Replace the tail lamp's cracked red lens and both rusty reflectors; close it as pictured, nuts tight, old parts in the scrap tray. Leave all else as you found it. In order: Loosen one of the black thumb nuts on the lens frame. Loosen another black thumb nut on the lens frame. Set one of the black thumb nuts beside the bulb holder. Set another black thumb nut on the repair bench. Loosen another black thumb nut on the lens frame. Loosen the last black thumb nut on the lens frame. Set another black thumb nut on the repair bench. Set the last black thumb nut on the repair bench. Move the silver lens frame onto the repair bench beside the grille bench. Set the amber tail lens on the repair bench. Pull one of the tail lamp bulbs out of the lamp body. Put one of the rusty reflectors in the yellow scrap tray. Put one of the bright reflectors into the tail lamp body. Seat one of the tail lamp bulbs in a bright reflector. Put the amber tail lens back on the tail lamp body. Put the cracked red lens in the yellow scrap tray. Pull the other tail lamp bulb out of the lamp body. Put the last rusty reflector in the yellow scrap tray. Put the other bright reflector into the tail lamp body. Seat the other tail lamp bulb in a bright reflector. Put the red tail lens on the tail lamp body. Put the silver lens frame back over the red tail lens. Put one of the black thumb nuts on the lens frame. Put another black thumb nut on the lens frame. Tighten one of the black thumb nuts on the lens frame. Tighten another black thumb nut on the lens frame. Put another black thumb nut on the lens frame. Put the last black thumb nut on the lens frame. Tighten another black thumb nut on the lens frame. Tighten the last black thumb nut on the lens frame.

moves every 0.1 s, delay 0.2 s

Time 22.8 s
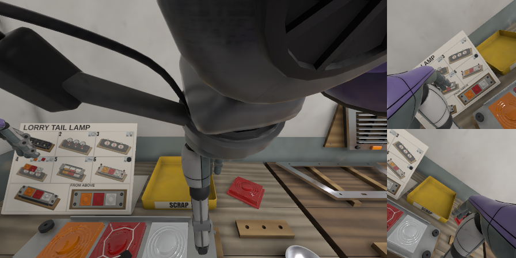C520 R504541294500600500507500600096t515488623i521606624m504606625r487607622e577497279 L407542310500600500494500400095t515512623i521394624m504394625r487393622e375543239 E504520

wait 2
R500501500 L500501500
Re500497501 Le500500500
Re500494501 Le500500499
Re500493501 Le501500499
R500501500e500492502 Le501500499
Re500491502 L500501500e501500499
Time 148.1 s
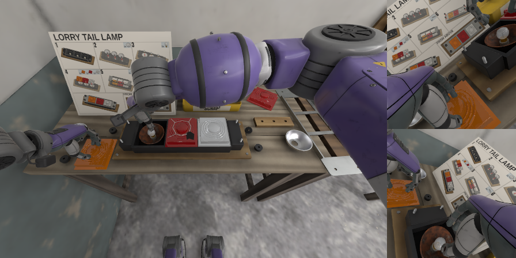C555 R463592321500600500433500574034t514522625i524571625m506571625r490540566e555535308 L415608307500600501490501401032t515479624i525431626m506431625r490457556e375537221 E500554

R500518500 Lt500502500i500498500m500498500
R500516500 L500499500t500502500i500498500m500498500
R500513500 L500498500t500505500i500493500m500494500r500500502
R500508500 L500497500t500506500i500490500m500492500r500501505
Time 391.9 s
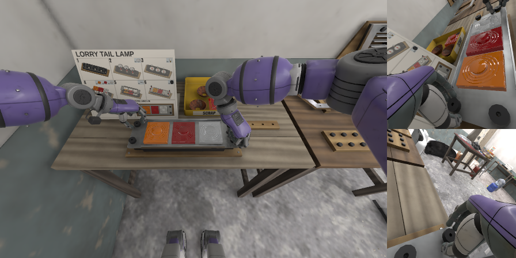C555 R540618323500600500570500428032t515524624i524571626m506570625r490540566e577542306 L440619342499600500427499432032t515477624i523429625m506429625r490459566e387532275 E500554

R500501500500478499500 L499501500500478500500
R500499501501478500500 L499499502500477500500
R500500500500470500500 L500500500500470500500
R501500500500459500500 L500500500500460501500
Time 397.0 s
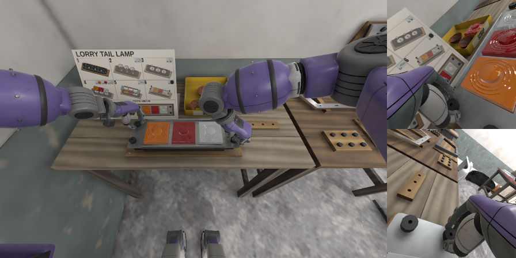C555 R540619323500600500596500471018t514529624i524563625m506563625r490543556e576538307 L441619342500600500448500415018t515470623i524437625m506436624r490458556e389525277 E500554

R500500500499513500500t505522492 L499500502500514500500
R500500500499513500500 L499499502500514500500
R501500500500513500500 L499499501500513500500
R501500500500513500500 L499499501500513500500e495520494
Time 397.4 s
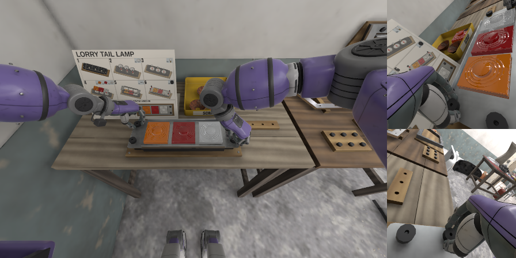C555 R540619323500600500588500452018t514529624i524562625m506563625r490543556e575539307 L441619342500600500431500428018t515471623i524437625m506436624r490458556e390525278 E500554

R501500500500513500500 L499499501500513500500
R501500500500513500500 L499499501500513500500e499517498
R501500500500513500500 L499499502500514500500
R501500500500524500500 L499499502500526500500e506522506
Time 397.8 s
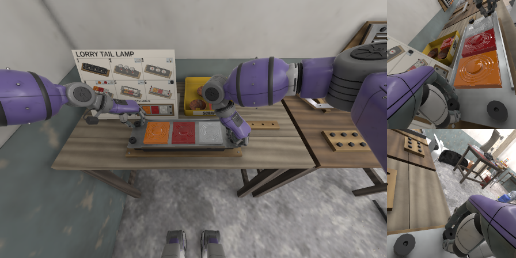C555 R540619323500600500577500436018t515529624i524563625m506562625r490543556e576541307 L441619342500600500418500443018t515470623i524437625m506436624r490458556e387533275 E500554

R501500500500539501500 L499499501500541500500
R501500500500550501500e517504492 L499500501500552500500
R500500500500553500500 L500500502500556500500t498483494i498511496r499499499
R500500500500543500500 L500500501499558500500
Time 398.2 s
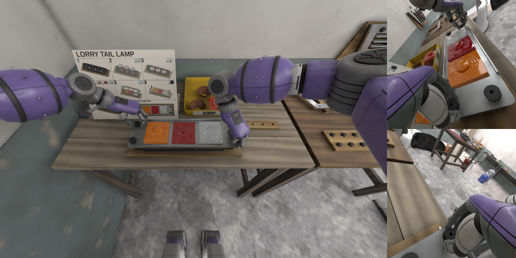C555 R540619323500600500547500412018t514529624i524562625m506563625r490543556e579543305 L441619342499600500402499481018t515470623i524437625m506436625r490458556e390542279 E500554

R500500500500522501500 L500500501499559500500
Rt510522493 L500500501499558500500e548501535
L501500501500559501500
Rt512522493 L501499500500547501500
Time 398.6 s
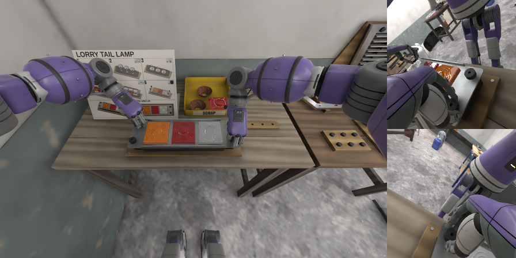C555 R540619323500600500491500400018t510530623i524561625m506564625r490543556e585544302 L440619342500600501421500562018t515470623i524437625m506436625r489457555e407547294 E500554

L500499500499522501500e516497508
hold
Rt513522493 Lt495483494i498512496
hold
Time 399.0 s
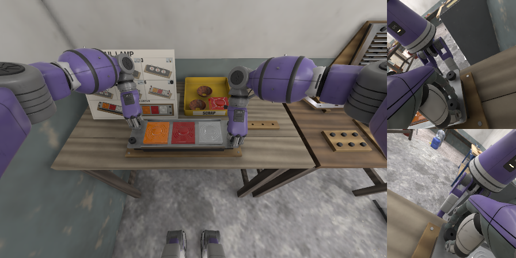C555 R540619323500600500491500400018t510530623i524561625m506564625r490543556e586544301 L440619342501600500473500596018t517470623i523437625m506437624r489457555e419546302 E500554

R499499500500512500500t514523492i498490496 L500500500500512500500
R499500500500532500500 L500500500500532500500
R500500500500535500500 L500499500500535500500
R500499500500519500500 L499499500500519500500t494483494m501506498
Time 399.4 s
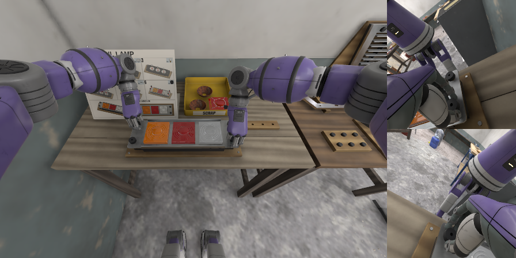C555 R540619323500600500485500401018t511530624i524562625m506564625r490543556e587544301 L441619342500600500480500598018t517470623i523436625m506437624r489457555e421546303 E500554

R500499500500506500500t514523492 L499500500
Rt509522492 Lt492483494m501505498
hold
R499500500500512500500 L499500500500509501500t491483494e502494501
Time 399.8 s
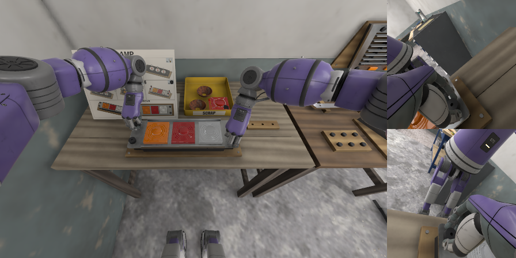C555 R540619323500600500455500411018t516530624i525562625m506564625r490543556e593545297 L441619342501600500511500599018t518470623i523436625m506438624r489457555e424545304 E500554

R499500500500532500500 L499500500500524500500
R500499500500535501500 L499500500500526500500
R499499501501520501500 L499500500500515500500
Rt503519493m499487495 Lt490482494m501503499
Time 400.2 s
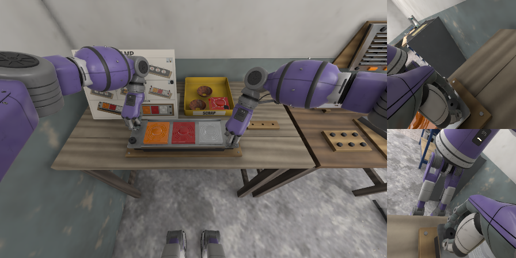C555 R540619323501600500437500422018t517530624i525561625m506564625r490543556e597545294 L441619342500600500527500596018t518470623i523436625m506438624r489457555e424543305 E500554

Rt497515495 L497500501t497483494i499513495m500502499
hold
R497499503500498500500t498508498i499496499m500493498 Lt499491497i500507498m500501499
R497499503500495500500t501500500i500501500m501500500 L497500501500498500500t501500500i500500501m501500500
